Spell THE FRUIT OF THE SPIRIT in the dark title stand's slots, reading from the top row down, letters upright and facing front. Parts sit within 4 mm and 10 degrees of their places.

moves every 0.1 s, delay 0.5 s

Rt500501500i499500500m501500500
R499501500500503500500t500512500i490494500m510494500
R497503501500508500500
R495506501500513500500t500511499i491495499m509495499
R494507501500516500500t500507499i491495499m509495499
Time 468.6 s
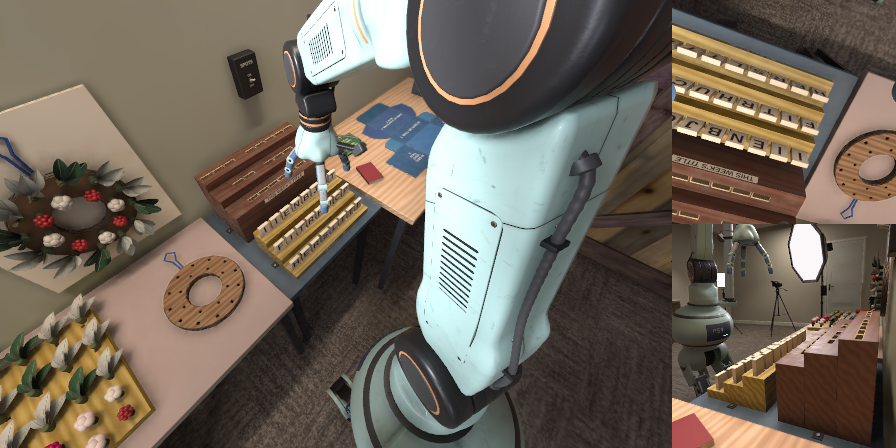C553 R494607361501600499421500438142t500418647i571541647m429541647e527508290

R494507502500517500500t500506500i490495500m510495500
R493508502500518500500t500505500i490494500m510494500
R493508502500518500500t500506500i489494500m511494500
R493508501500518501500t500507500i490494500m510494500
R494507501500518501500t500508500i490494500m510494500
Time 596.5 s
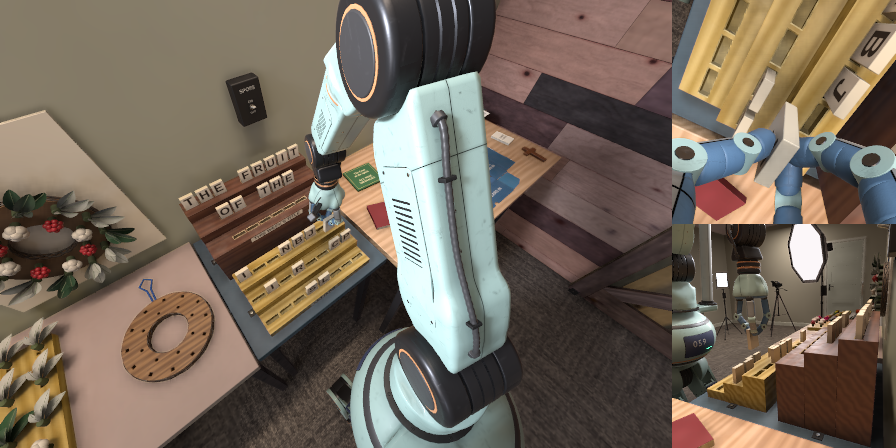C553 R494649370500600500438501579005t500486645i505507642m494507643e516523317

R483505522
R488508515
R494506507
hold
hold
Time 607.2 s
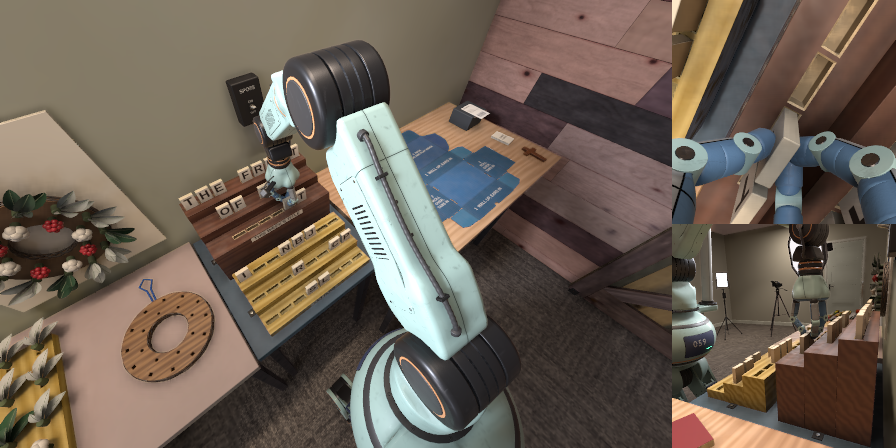C553 R465653388499600500439500579005t500486645i505507643m495507643e502539328

hold
Rt500498500
Ri505502501m495501501
R500498501t500496501i509503502m490503502
R499488501t500495501i510503502m490503503
R499475501i508502502m492502502
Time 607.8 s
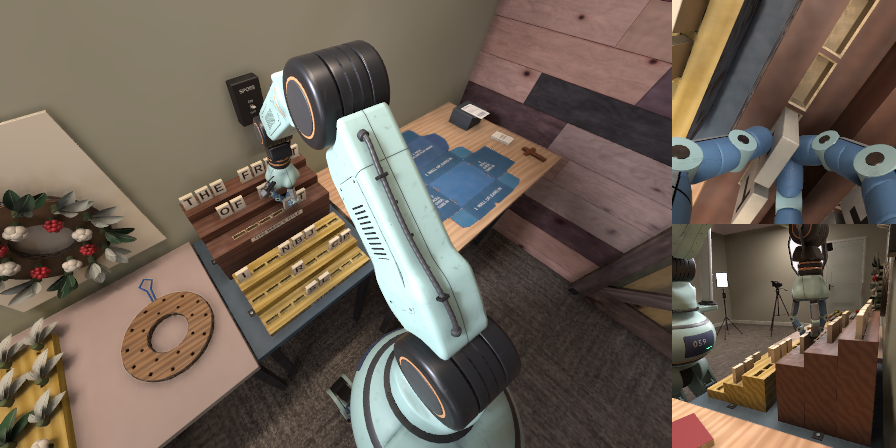C553 R465653388499600499439500579012t500482645i508509643m492509643e502539328

R501467493t500497501m495501502
R503467483
R506484468
R508505455
R508518451i501500501m499500500
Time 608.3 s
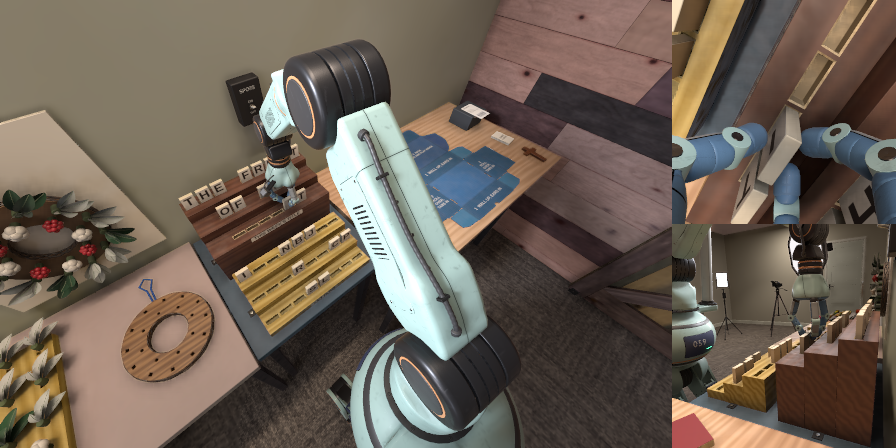C553 R465649388499600499439500579027t500477646i518512645m483512645e503537327

R509524451
R509528453
R508529454500499499500
R508529459
R507528464
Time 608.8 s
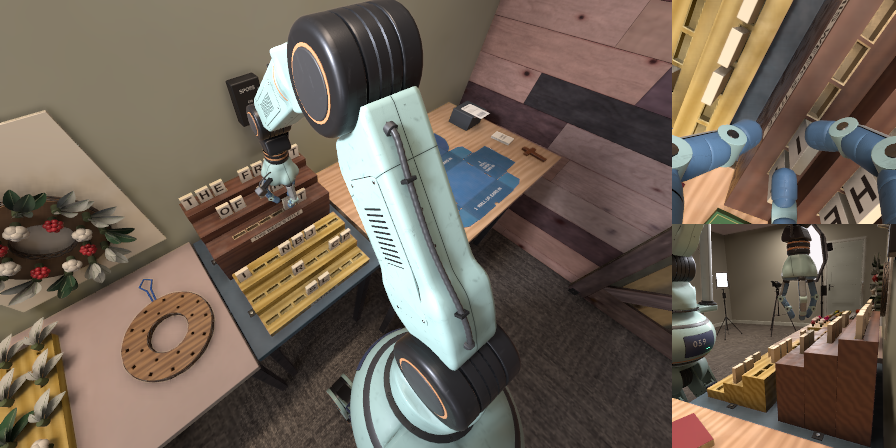C553 R468642372499600500439499579032t500475647i521512646m479512647e507525315

R506525473
R505521483
R503513492
R501504498
hold
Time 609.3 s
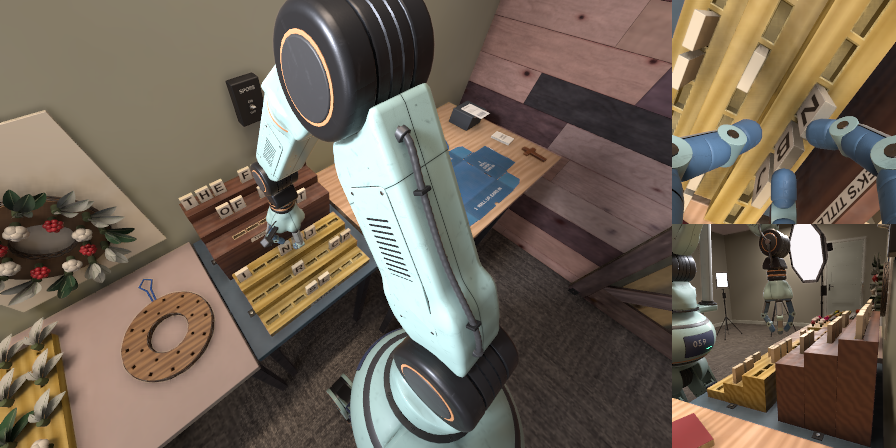C553 R472657348500600500438500578034t500475647i522513647m479512647e504523310

hold
R500508500
R500517500
R500520500
R500517500
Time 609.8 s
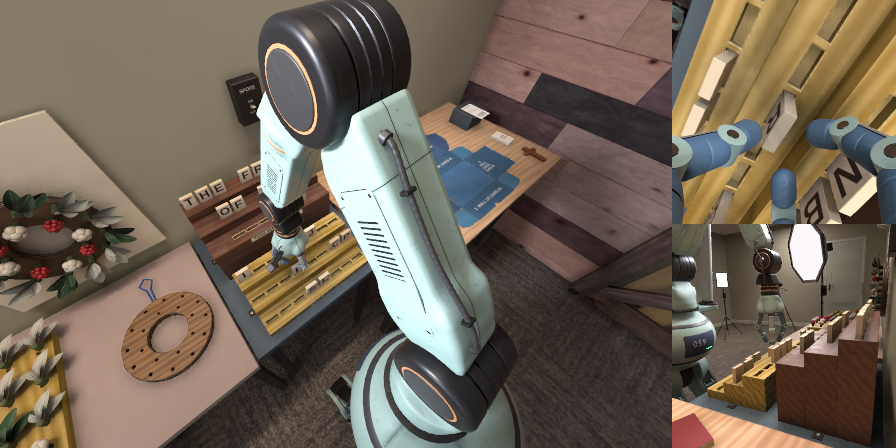C553 R474665341500600500438500578034t500475647i522513647m479512647e502525311

R500511500
R500503500
hold
Rt500506500i494497500m505497500
Rt500512500i489493500m510494500
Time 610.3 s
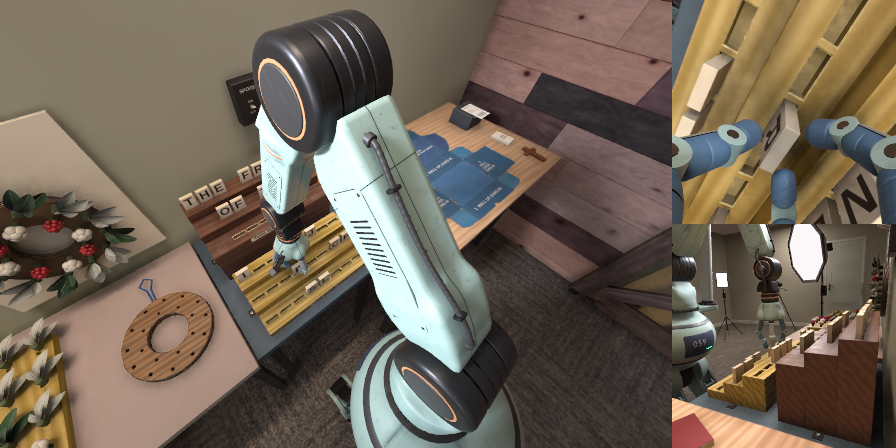C553 R474672341500600500438500578034t500475647i522513647m479512647e498530315

Rt500513500i489494500m510494500
Rt500504498i494496497m505497498
Rt500512493i484491489m515491490
Rt500520487i475485480m525485481
R500499500t500524485i472483478m528484478
R500490500t500526483i477482479m524483479
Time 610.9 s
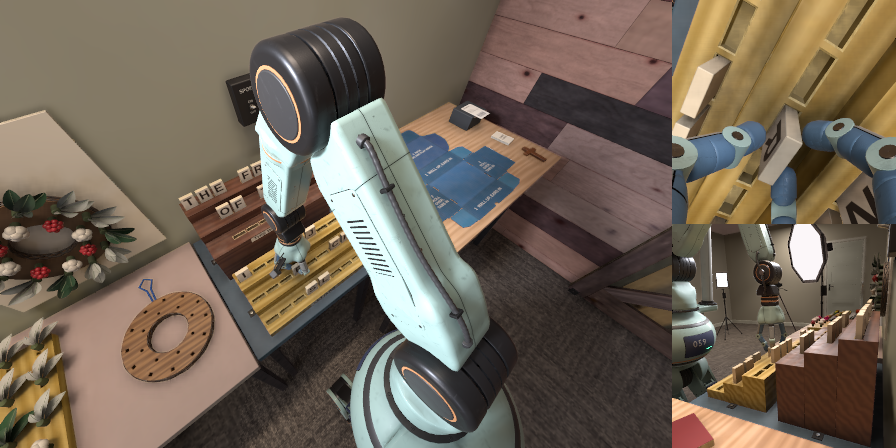C553 R474673341500600500438500578017t500484647i514508648m485508647e498531316

R500479500t500527483i478482480m522482480
R499468502t500526484i476482478m524483478
R498460505
R494458515
R489459526
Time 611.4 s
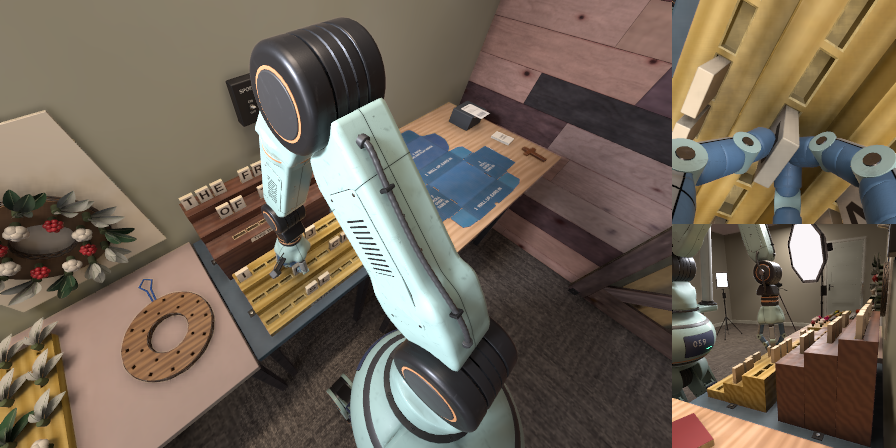C553 R474671341500600500438500578005t500486645i505507642m494507642e499529314

R485469536
R482479544
R479487548
R479493548
R481498543
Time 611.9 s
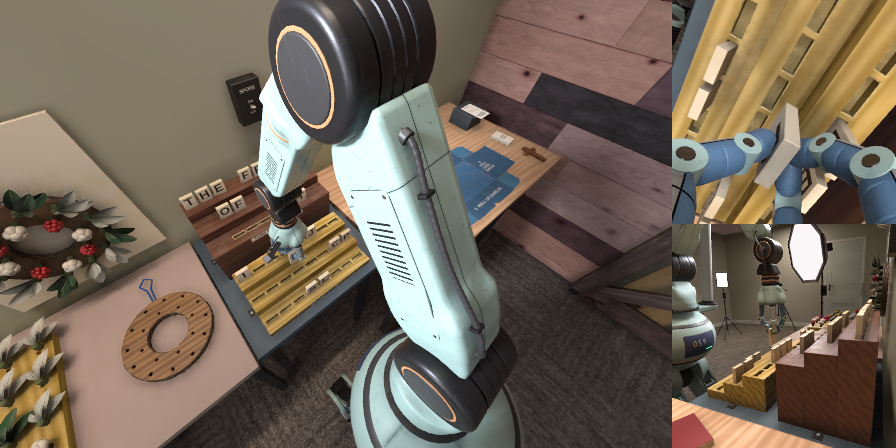C553 R472653346500600500438500578005t500486645i505507642m494507642e507520307

R483503537
R487508528
R491510517
R495507508
hold
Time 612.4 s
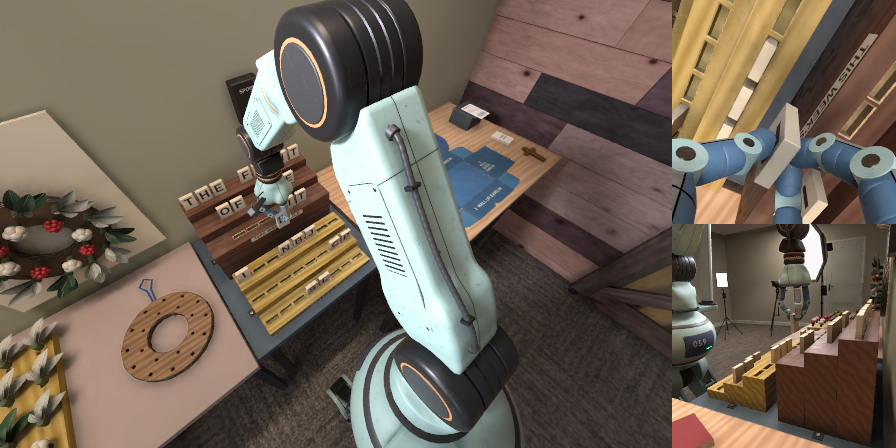C553 R462644370500600499438501579005t500486645i505507642m494507642e503529317

hold
hold
hold
R499502500500499500500
R499504500501498499500
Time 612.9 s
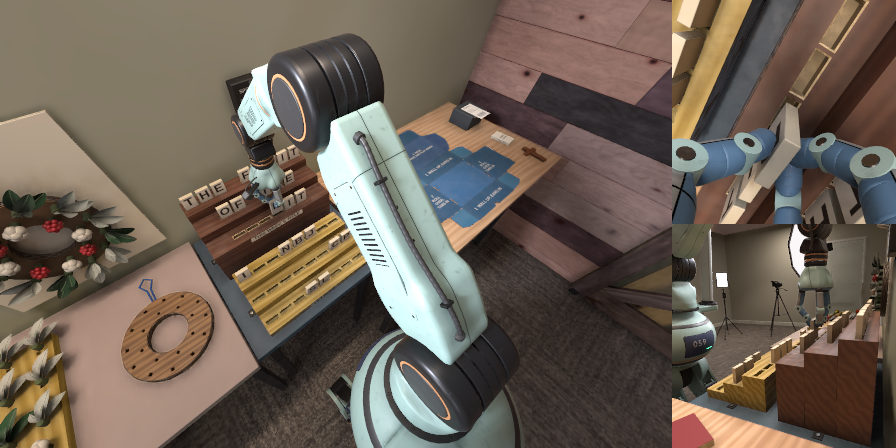C553 R457647381500600500438500578005t500486645i505507642m494507642e499536323

R500505500
R500506500
R500506500
R500506500
R500506500
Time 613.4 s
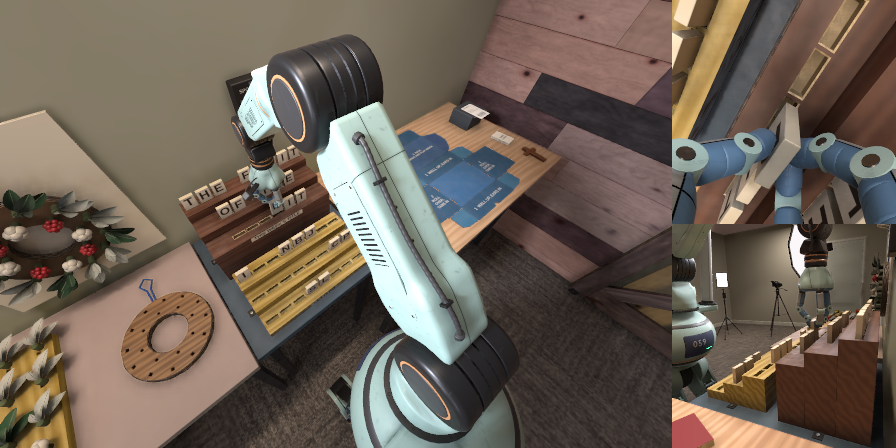C553 R456648381501600500437500578005t500486645i505507642m494507642e499537323

R500505500
R500505500
R501504500
R500502500
hold
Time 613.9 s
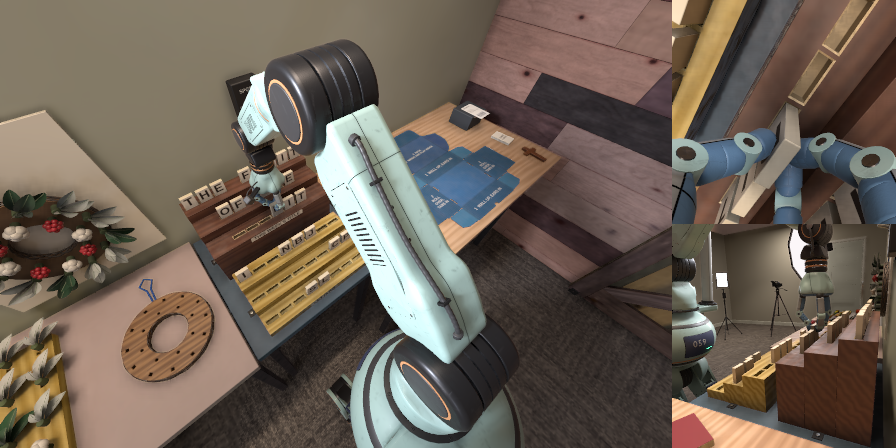C553 R456652381501600501437500577005t500486645i505507642m494507642e498538324

hold
hold
Rt500515492i486489489m514490489
Rt500501499i498499499m502499499
Rt500498500i502501500m498501500
Rt500496500i503502500m497502500
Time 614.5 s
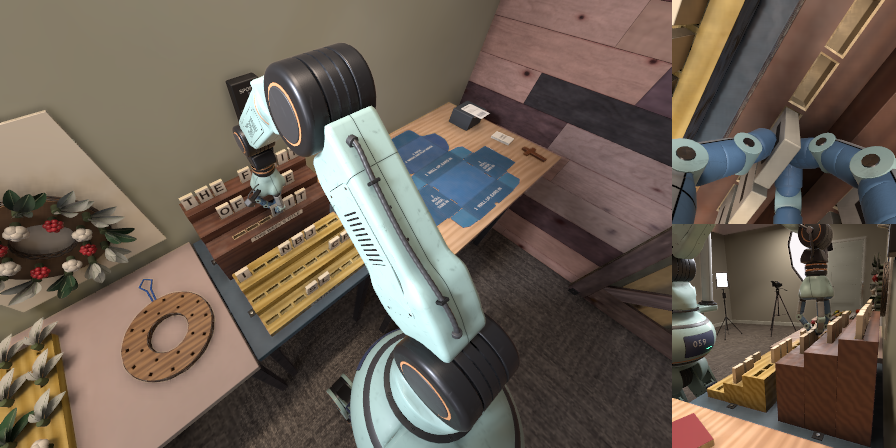C553 R456653381501600501437500577005t500486645i505507642m494507642e498539325

Rt500497500i503502500m497502500
Ri502501500m498501500
Ri504501501m497501501
Rt500498500i507501502m495501502
R500494500t500495501i511503503m491503503
R499481501t500495501i510503503m491503503
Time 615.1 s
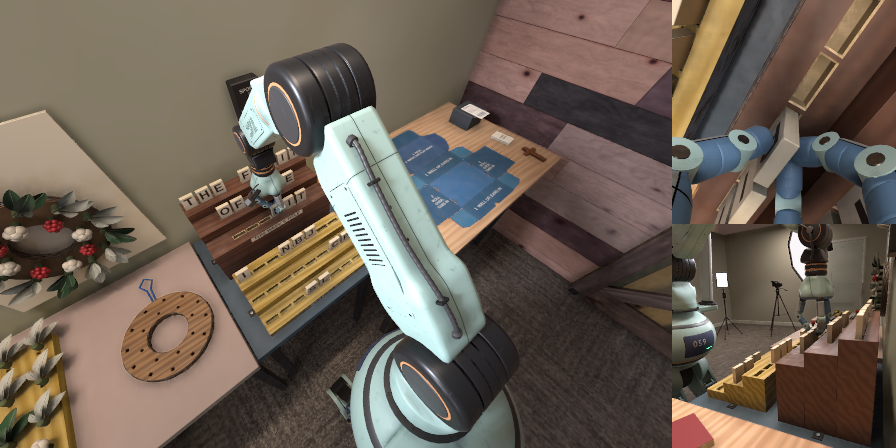C553 R456653381501600501437500577013t500482645i508509643m491509643e498539325

R497472497t500496501i507502502m493502502
R494471487i504501501
R490480474m498500500
R485497461
R481510453499500500500m499500500
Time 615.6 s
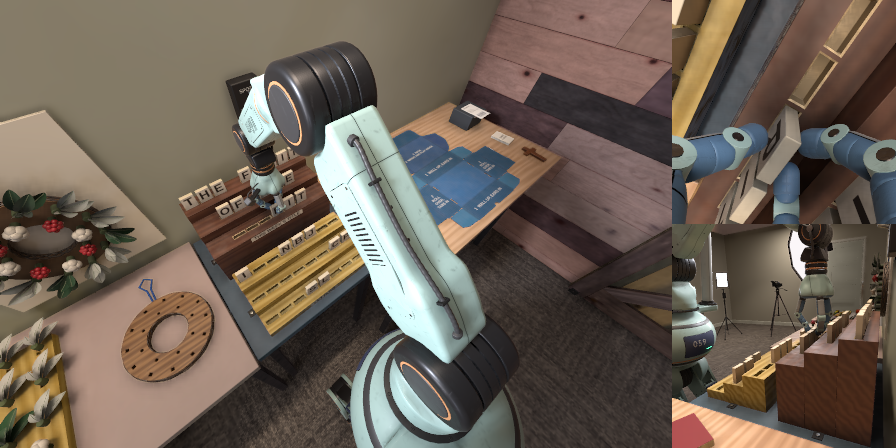C553 R456648381501600501437500577028t500477646i518512646m482512646e498537324

R480515452
R481516453499501501500
R481516452
R481516453
R483515458499501500500
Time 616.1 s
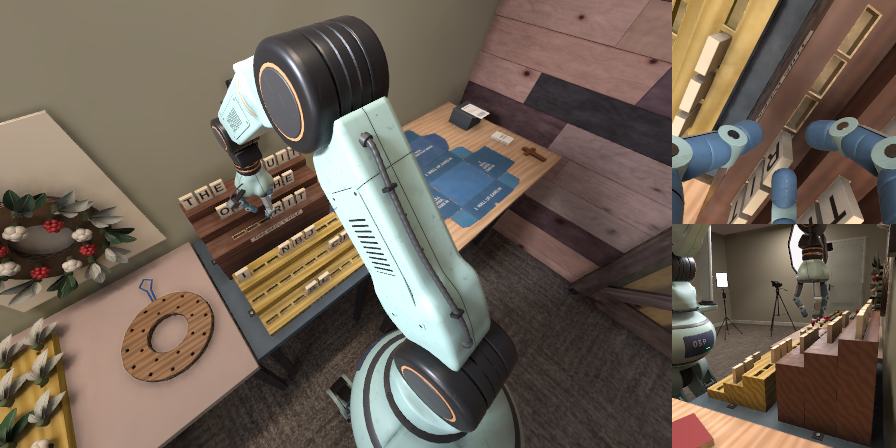C553 R448644363501600501437500577032t500476646i521513646m479512646e498530314

R487515465
R492515475
R497513484
hold
R500501499
